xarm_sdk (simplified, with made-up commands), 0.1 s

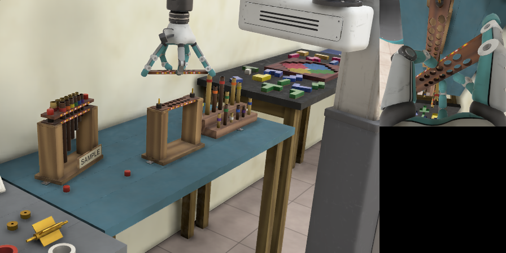R 547 66 854, 0 0 -100, 88 -48 0, 45, tips 0 -31 132, 102 -33 138, 18 24 133, -18 24 133, -102 -34 138. Base. Camera -609 1001 1223, 71 -61 -34, -64 -77 5
arm.set_servo_cartesian([547.3, 65.7, 854.0, 179.9, 0.2, 61.5])
arm.set_gripper_position(241)
arm.move_thumb(0.0, -30.7, 132.3)
arm.move_index(102.1, -33.3, 138.0)
arm.move_middle(18.4, 24.2, 132.8)
arm.move_ring(-17.7, 24.4, 132.8)
arm.move_little(-102.1, -33.6, 138.2)
base.move(0.0, 0.0, 0.0)

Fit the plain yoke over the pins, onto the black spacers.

arm.set_servo_cartesian([534.0, 76.1, 859.0, 180.0, 0.2, 75.5])
arm.set_gripper_position(223)
arm.move_thumb(0.0, -28.9, 131.5)
arm.move_index(101.8, -33.3, 138.2)
arm.move_middle(18.6, 22.6, 132.3)
arm.move_ring(-16.9, 23.1, 131.6)
arm.move_little(-104.5, -34.3, 135.7)
base.move(-0.1, -0.2, 0.0)
